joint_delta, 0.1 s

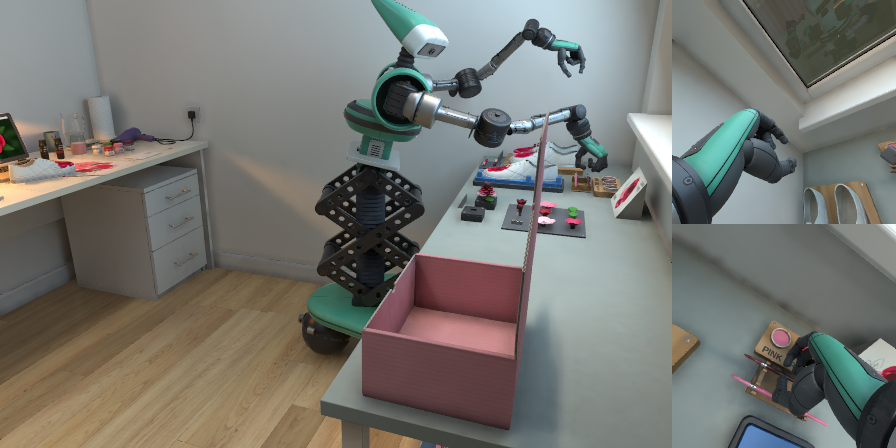R joints 84 13 -63 53 45 -73 55, 721 -75 44, -12 20 -97, 95 -26 -17, 7, tips 18 31 106, 18 63 108, 7 43 74, -10 41 65, -21 39 59. L joints 99 25 -48 82 38 -86 37, 699 126 365, 35 0 -94, -94 1 -35, 13, tips 15 -27 124, 15 -67 125, 6 -43 74, -10 -40 66, -21 -39 60. Torso joints 166. Base. Camera 51 -1978 519, -10 94 -34, 99 10 -2

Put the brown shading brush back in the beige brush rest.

R487582518658509424540501t500499500i500500500m500500500r500499500l500500500 L500500500500500500500501t500500500i500500500m500500499r500500500l499500500 B500500500
